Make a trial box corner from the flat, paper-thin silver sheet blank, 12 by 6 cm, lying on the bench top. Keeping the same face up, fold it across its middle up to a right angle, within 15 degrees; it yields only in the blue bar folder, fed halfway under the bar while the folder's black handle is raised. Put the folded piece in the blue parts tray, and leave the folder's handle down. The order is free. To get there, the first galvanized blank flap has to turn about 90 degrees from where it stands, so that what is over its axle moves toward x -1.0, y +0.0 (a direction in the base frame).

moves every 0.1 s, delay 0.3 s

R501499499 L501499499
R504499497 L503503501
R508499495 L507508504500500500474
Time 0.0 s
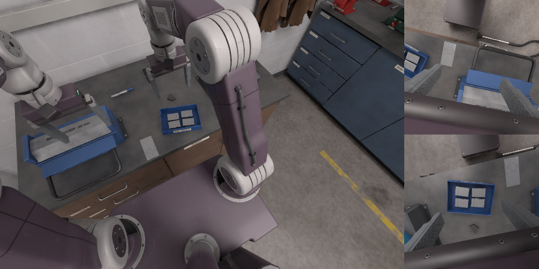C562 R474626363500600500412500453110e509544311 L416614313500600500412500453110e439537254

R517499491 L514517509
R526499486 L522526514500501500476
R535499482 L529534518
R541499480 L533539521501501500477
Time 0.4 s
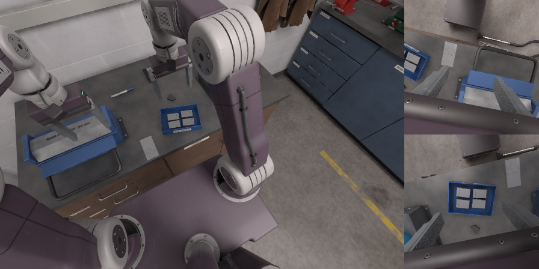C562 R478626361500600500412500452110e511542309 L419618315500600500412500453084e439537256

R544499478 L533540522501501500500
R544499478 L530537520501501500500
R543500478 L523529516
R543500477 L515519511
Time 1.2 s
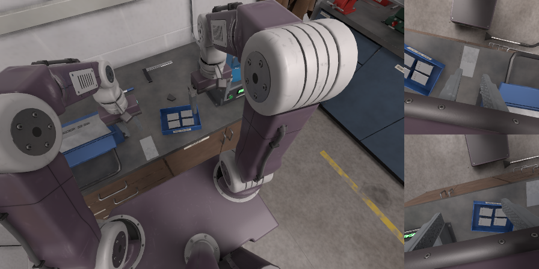C562 R511626344499600500412499453110e527535286 L438643329499600499411499455036e442544274

R510499495
R504500498
R501500499
hold
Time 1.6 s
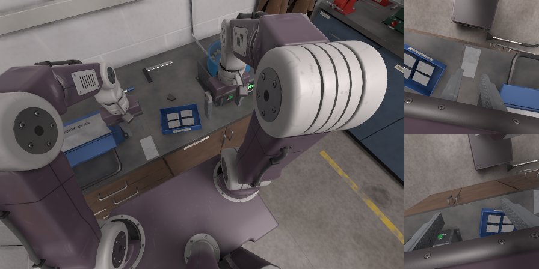C562 R520626340499600500412499453110e528535281 L438644329500600500411500455033e442544274

hold
L500499499
hold
hold
hold
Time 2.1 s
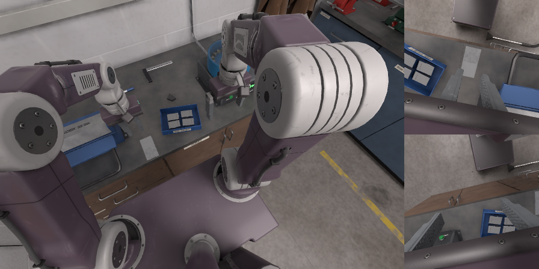C562 R520626340500600500412500453110e528535281 L438644329500600500411500455033e442544274

hold
hold
R500499499 L499499499
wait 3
R500501499 L500501499
R500505499e500506499 L500506499e501506499
R499512499e500514499 L500513499e500513499
R499518499e500520499 L500518499e500519499
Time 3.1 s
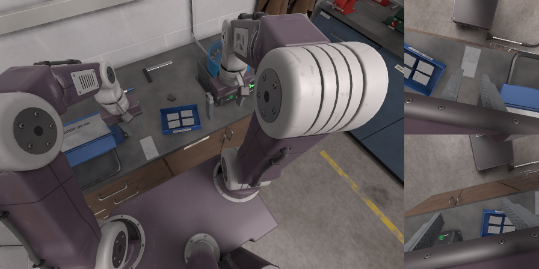C562 R521626340500600500412500453110e528535281 L438644329500600500411500454033e442544274

R500523499e500521501 L500523499e500521500
R500526499e500521502 L500526499e500522502
R500524500e500521501 L499524500e500522501
R500521500e500521500 L499521499e500521500
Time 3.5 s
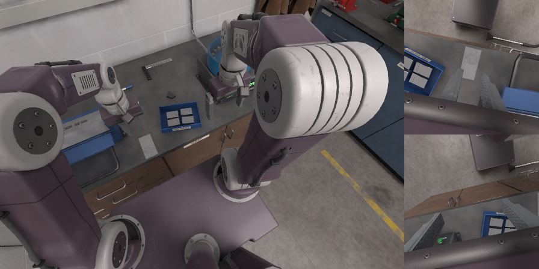C562 R520626340500600500412500453110e528535281 L438644329500600500411500455033e442544274

R500519499e500521499 L500520499e500521499
R499520499e500521499 L500520499e501521499
R499520499e500522499 L500520499e500521500
R500520499e500521500 L500520499e500521499
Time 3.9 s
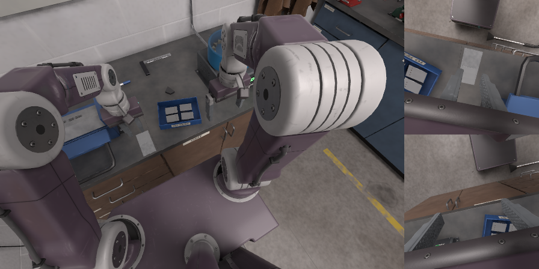C562 R521627340500600500412500453110e528535281 L438645329500600500411500454033e442545275

R500520499e500521499 L500520500e500521500
R500521499e500521500 L500521499e500521500
R500520499e500521500 L499521499e500521500
R500520499e500521500 L499520499e500521500
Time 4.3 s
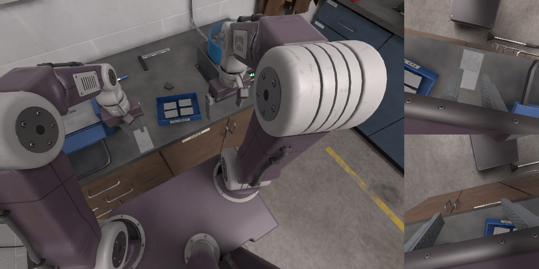C562 R521627340500600500412500453110e528535281 L438645329500600500411500455033e442545275

R499520499e500521500 L500519499e500521499
R499518499e500521499 L500518499e501520499
R500513500e500521497 L500514500e501519497
R500507500e500513498 L500507500e500512498
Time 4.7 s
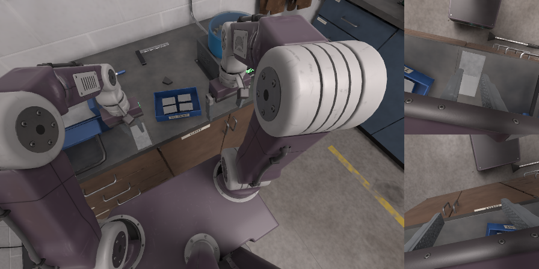C562 R520627340500600500412500453110e528535281 L438645329500600500411500454033e442545274

hold
hold
hold
hold
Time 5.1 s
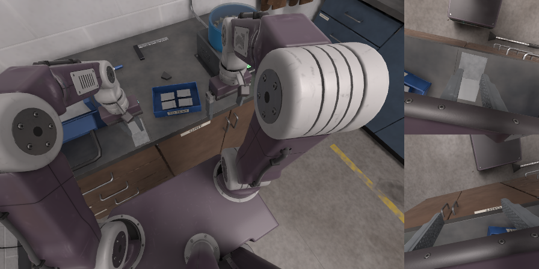C562 R520625340500600500412500453110e528535281 L438643329500600500411500455033e442544274

R500500499
L499504499
L499509499
L500517499
L500524500
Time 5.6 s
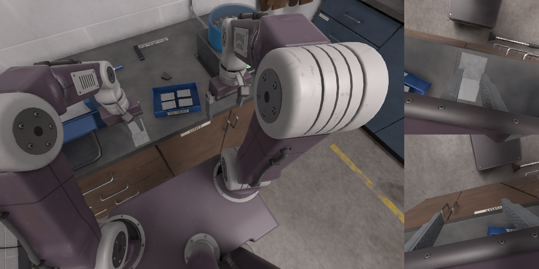C562 R520625340500600500412500453110e528535281 L438644329500600500411500455033e442544274

L499525500500501501500
L499519499
L500513499501500500500
L500507499
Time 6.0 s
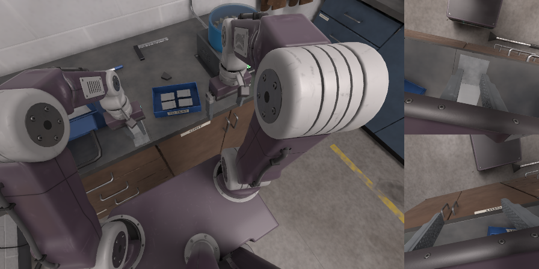C562 R520625340500600500412500453110e528535281 L438653329500600499411499455033e442547279

L501503496
L504503492500499500500
L507503485
L510503479499498500500
